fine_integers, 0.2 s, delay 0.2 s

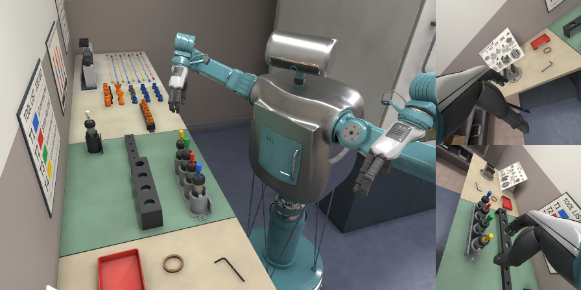R 402 -281 1117, 0 0 -100, 82 58 0, 59, tips 15 10 124, 24 84 126, 7 84 125. L 339 412 1181, 0 0 -100, -100 0 0, 96, tips 15 12 123, 21 -106 124, 4 -106 125. Base. Camera 980 618 1604, -56 -65 -52, -77 63 4
40163,-28105,111705,14404,27880,33,5919,1512,957,12441,2409,8366,12579,660,8387,12546,33889,41161,118064,22207,-22216,-5,9600,1512,1196,12310,2121,-10565,12424,410,-10619,12530,0,0,0

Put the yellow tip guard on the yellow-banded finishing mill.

37624,-33844,113147,14412,27893,-20,5955,1518,889,12435,2405,8386,12579,656,8403,12548,33881,41140,118076,22211,-22218,-10,9600,1512,1196,12310,2121,-10565,12424,410,-10619,12530,1,-5,0
